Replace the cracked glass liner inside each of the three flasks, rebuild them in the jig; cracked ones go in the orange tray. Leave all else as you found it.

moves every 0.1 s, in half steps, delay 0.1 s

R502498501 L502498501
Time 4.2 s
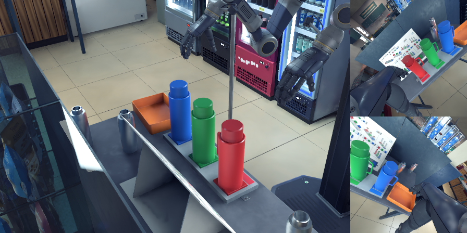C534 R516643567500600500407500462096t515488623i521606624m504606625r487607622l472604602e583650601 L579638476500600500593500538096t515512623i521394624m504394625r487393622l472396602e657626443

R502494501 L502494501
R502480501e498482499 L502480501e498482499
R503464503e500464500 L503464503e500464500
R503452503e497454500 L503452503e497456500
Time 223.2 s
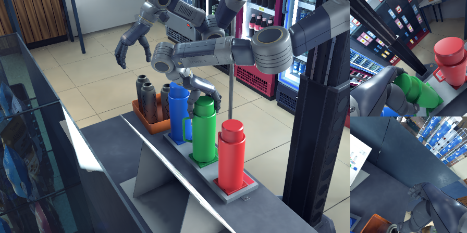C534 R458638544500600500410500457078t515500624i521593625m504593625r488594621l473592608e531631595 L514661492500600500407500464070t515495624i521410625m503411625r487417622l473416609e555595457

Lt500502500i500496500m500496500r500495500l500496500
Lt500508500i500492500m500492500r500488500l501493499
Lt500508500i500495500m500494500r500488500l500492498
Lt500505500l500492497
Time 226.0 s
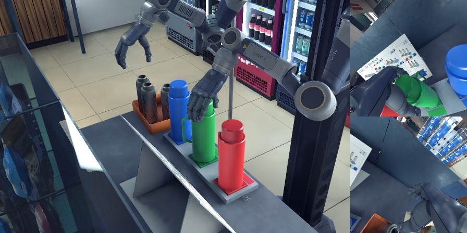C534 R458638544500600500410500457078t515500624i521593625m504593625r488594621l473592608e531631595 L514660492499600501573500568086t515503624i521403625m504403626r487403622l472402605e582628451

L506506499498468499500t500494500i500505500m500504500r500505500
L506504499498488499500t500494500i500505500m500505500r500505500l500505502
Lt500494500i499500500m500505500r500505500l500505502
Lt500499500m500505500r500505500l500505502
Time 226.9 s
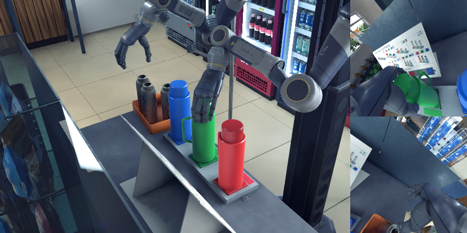C534 R458638544500600500410500457078t515500624i521593625m504593625r488594621l473592608e531631595 L514661492500600500551500586070t515493624i521408625m504409625r487413622l472412609e578628458

Lt501475498l500502500
Lt501474497m500508499
Li499516500
L503500500500504500500
L503500500500526500500
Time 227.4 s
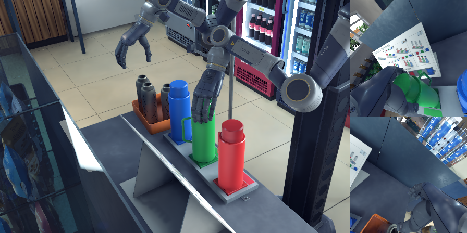C534 R458638544500600500410500457078t515500624i521593625m504593625r488594621l473592608e531631595 L514661492500600500551500586069t515493624i521409625m504410625r487415622l472414609e578628458

L503500500500550500500e526504457
L504500498500574500500
L504502498500590500500e553502430
L503502500502596501500
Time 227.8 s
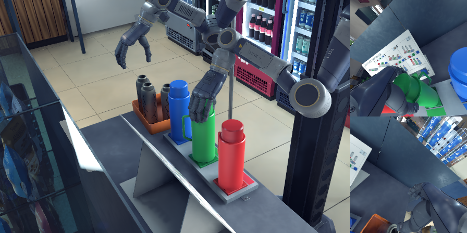C534 R458638544500600500410500457078t515500624i521593625m504593625r488594621l473592608e531631595 L514661492501600500578500563069t515493624i521408625m504410625r487415622l472414609e584629450

L503500500500598500500e549484429
L503502502500598500500
L503502502500596500500e521458434
L503502500500594500500
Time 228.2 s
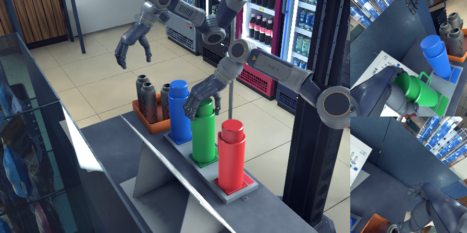C534 R458638543500600500410500457078t515500624i521593625m504593625r488594621l473592608e531631595 L514661492500600500600500494069t515493624i521408625m503410625r487415622l472414609e594625434

L503502500501590498500
L502502501501586498500
L503502502500586500500
L503502502500588500500
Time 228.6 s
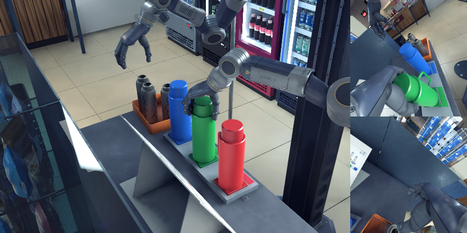C534 R458638543500600500410500457078t515500624i521593625m504593625r488594621l473592608e531631595 L514661492500600499573499432069t514493624i521408625m503410625r487415622l472414609e592614424

L503502502501592498500
L503502502501594498500
L503502502501598498500
L505502504500600500500e418464559
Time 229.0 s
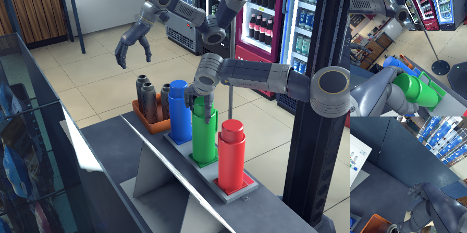C534 R458638543500600500410500457078t515500624i521593625m504593625r488594621l473592608e531631595 L514661491500600500514500401069t514493624i521408625m503410625r487415622l472414609e581608428

L506502505500600500500
L508502503500600497500
L508502503500600497500
L508502503498592499500
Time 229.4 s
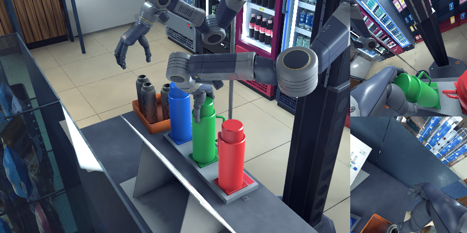C534 R458638544500600500410500457078t515500624i521593625m504593625r488594621l473592608e531631595 L513661492499600500443500418069t514493624i521408625m503410625r487415622l472414609e564601442

L509502501498578499500e458470576
L510500500500556497500t500487500i500508501m501504500
L508500499500530497500t500499500i500500501m500500501
L507500500500512497500t500501500i500498500m500498500r500498500l500498500
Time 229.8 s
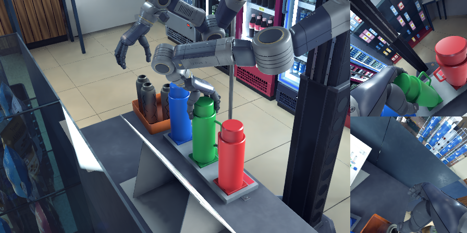C534 R458638544500600500410500457078t515500624i521593625m504593625r488594621l473592608e531631595 L513661492499600501408499462069t514493624i521408625m503410625r487415622l472414609e556594456

Lt500502500i500497500m500497500r500497500
L507500500498502499500t500503500i500496499m500496499r500495500
Lt501509500i500493500m500493500r500488500l500491497
Lt501509500i500496500m500496500r500490500l500491496
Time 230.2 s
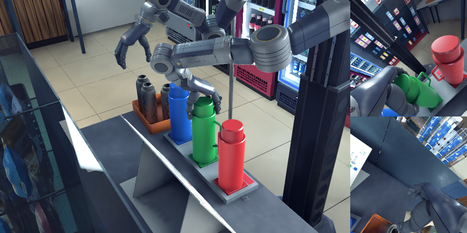C534 R458638543500600500410500457078t515500624i521593625m504593625r488594621l473592608e531631595 L514662492500600500406500467077t514497624i521405625m503407625r487412622l472412609e555594458

Li500499500l500492497
Lt501501500i500502500m501500500
L506498499
Lt500498500i500501500
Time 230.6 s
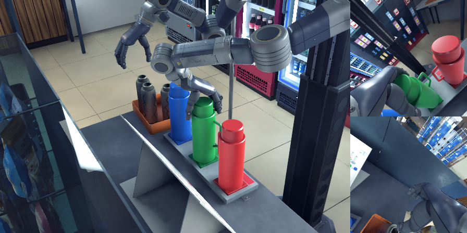C534 R458638544500600500410500457078t515500624i521593625m504593625r488594621l473592608e531631595 L514662492500600500406500467089t515506624i521402625m504402625r487403622l472402606e555594458

L504498501t500499500
L504498501
hold
L504498498500498500500
L504492498500484500500
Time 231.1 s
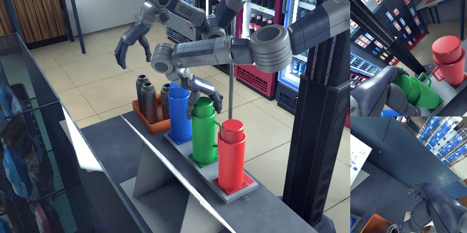C534 R458638544500600500410500457078t515500624i521593625m504593625r488594621l473592608e531631595 L514662492500600500406500467086t515504624i521403625m504402625r487403622l472402606e555594458

L503488500500466500500
L503492500500436500500
L506498499500410500500e547528418
L505498496500400500500
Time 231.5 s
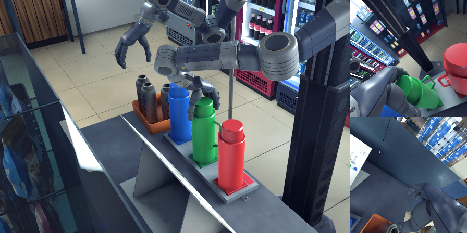C534 R458638544500600500410500457078t515500624i521593625m504593625r488594621l473592608e531631595 L514660492500600500424500435086t515504624i521403625m504402625r487403622l472402606e558597451

L504498498500396500500
L504498501502396501500e579538424
L504498501500398500500
L504500501500400500500
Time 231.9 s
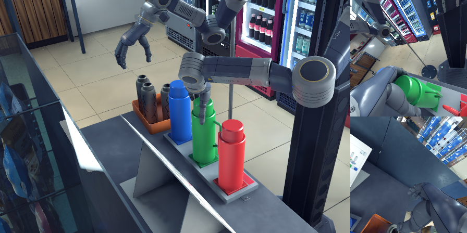C534 R458638543500600500410500457078t515500624i521593625m504593625r488594621l473592608e531631595 L514660492500600500492500400087t515504624i521403625m504402625r487403622l472402606e574605432

L503500502500404500500
L504500501500410500500e559534483
L504498501500412500500
L504498501500412500500e536538508
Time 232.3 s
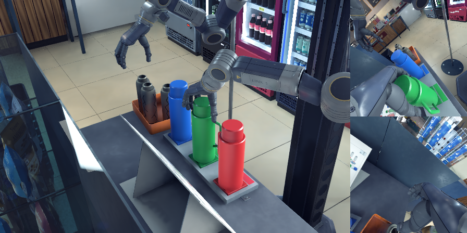C534 R458638544500600500410500457078t515500624i521593625m504593625r488594621l473592608e531631595 L514660492501600499560499420087t515504624i521403625m504402625r487403622l472402606e589612424

L503500500500412500500
L500500500499408502500
L500498500499402502500
L503500500500398500500
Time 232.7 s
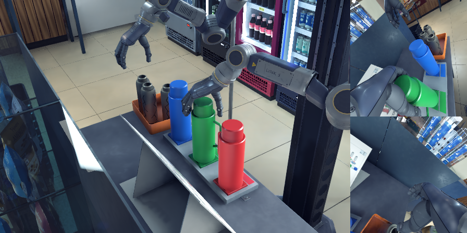C534 R458638543500600500410500457078t515500624i521593625m504593625r488594621l473592608e531631595 L514660492500600500597500476087t515504624i521403625m504402625r487403622l472402606e595621429

L503502500498396499500e459528571
L501502498498396499500
L502500497498396499500e435502576
L506502499497402498500t500494500i500505500m500505500r500505500l500504502
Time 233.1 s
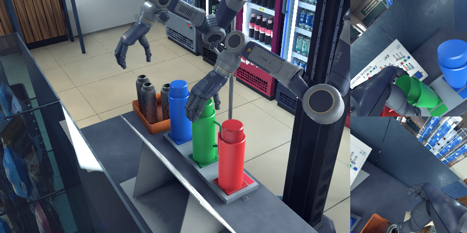C534 R458638544500600500410500457078t515500624i521593625m504593625r488594621l473592608e531631595 L514660492500600501585500552087t515504624i521403625m504402625r487403622l472402606e588629445

L504506501497426498500
L504508501498454499500t500495500i500505500m500505500l500504502
L506504499498480499500t500495500i500505500m500505500r500505500l500504502
Lt500495500i500499500m500505500l500504502
